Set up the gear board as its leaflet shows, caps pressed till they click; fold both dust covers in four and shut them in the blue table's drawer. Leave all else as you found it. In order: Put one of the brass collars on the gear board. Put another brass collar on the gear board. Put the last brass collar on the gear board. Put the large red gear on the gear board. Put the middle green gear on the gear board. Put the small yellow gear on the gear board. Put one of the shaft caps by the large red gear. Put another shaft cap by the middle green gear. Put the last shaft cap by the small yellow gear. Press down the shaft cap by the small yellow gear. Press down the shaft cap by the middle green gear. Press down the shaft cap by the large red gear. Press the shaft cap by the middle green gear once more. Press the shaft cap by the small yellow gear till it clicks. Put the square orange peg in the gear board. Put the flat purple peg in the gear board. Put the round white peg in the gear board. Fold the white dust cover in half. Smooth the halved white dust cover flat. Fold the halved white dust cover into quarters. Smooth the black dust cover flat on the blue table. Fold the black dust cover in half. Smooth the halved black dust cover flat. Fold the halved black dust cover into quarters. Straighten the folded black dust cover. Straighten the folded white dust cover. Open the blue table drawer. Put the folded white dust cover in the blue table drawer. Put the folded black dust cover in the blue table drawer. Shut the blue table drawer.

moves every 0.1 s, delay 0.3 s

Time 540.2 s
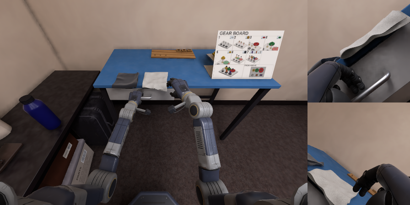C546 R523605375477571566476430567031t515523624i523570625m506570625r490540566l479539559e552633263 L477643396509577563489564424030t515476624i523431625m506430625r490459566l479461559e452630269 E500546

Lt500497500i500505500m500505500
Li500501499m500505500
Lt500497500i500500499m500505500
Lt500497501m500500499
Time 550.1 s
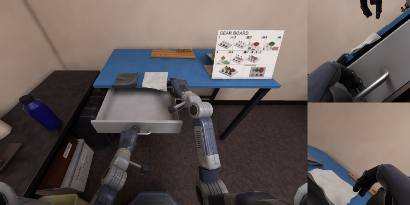C546 R523605376477571566476430567031t515523624i523570625m506570625r490540566l479539559e551633263 L477643326510577563489564424004t515459624i523438625m505441624r490457556l478458551e442624200 E500546

L499499489
L499499491
L499499493
L499499495
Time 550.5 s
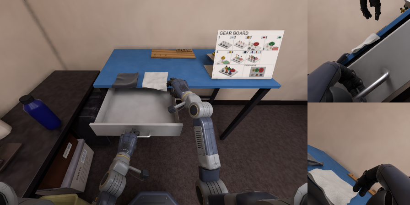C546 R523605376477571566476430567031t515523624i523570625m506570625r490540566l479539559e551633263 L477643322510577563489564424004t515459623i523438625m505441624r490457556l478458551e445621195 E500546

hold
hold
Lt500478490i499512496m500512494
Lt500492497i500504499m500504498
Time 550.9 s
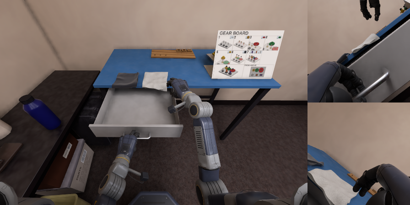C546 R523605376477571566476430567031t515523624i523570625m506570625r490540566l479539559e551633263 L477643321510577563489564424005t515459624i524437625m505440624r490457556l478458551e445620194 E500546

Lt500501500i500499500m500499500
Lt500502500i500498500m500498500
Lt500503500i500497500m500497500
Lt500503500i500496500m500497500
Lt500514500i500490500m500490500r500501502l500501501
L500500499i500493500m501492500r500502506l501502505
Lt500510500i500498500m501496500r500500505l500501504
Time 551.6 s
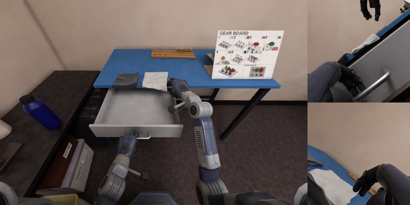C546 R523605376477571566476430567031t515523624i523570625m506570625r490540566l479539559e552633264 L476643321510577563489564424013t515463624i524433625m505436625r490457556l478458551e445620194 E500546

Li500503500r500501503l500501502
Lr500500502l500500502
Lr500500502
Lr500500502
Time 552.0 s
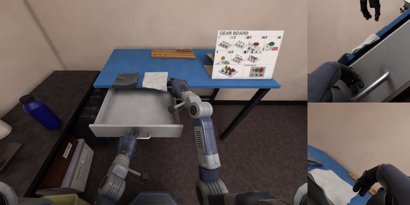C546 R523605376477571566476430567031t515523624i523570625m506570625r490540566l479539559e552633264 L476643321509577563489564424032t515476624i524428625m506429625r490459562l478460555e445620194 E500546

Lr500500502l501500502
Lr500500502
Rt500496500i500505500m500505500 L500499499r500500502
Rt500487500i500513500m500513500 L500496496r500501501l500500501
R500500500t500480500i500520500m500520500 L500491493
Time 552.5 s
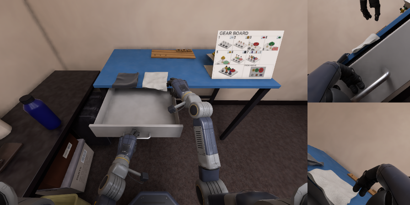C546 R523605376477571566476430567031t515523624i523570625m506570625r490540566l479539559e552633264 L476643321509577563489564424032t515476624i524430625m506429625r490459565l479460558e445620194 E500546

R499501500t500480500i500520500m500520500 L501482492
R499501501 L503474492501501500500
R499502501 L506469494502502500500
R499503501 L508467497502502500500
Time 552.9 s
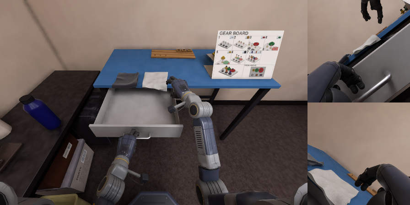C546 R523605376477571566476430567071t515504625i523590626m506590625r490540566l479539559e551633264 L477639318510577563489564424031t515476624i524430625m506429625r490460566l478461559e444618192 E500546

R498504502 L509467502501503500500
R498504502 L509468506500504500500
R498505503 L508470513500504500500
R497506503 L507474519500504501500
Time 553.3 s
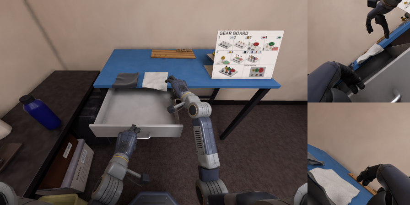C546 R522607377477571566476430567082t515498624i523595625m506595625r490540566l479539559e551633264 L480625318512575565486566426031t515476624i524430625m506429625r490460566l478460559e437621196 E500546

R497506504501499501500 L505482525501505500500
R497506504 L502490530501505500500
R498507504 L500495533501505500500
R497507504 L499497534502505499500
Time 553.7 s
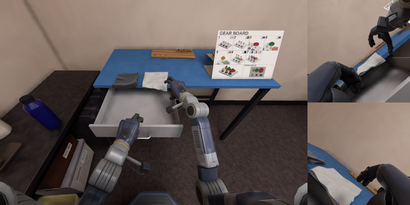C546 R521609379476571567476429566082t515498624i523595625m506595625r490540566l479539559e551633263 L483614326516575564481566427031t515476624i524430625m506429625r490460566l478460559e437631214 E500546

R497507504 L499498534502504499500
R497507504 L498498534502503499500
R497507504 L498498534502503499500
R497507504500499500500 L499499533502503499500
